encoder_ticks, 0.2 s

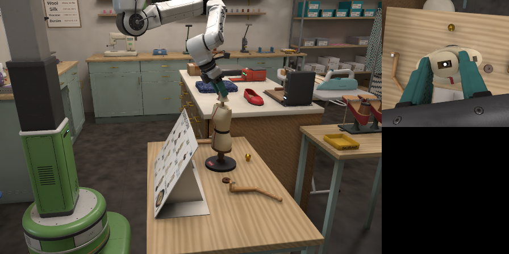R joints -21 104 111 129 -62 -82 51, 688 -143 347, 48 13 -87, 26 -97 0, 37. Torso joints 570. Base. Camera 382 -1341 654, 13 93 -35, 99 -15 -1
1814,3234,3315,3521,1337,1114,2627,37,570,0,0,2048

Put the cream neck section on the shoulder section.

1818,3221,3327,3516,1352,1114,2622,0,570,0,0,2048
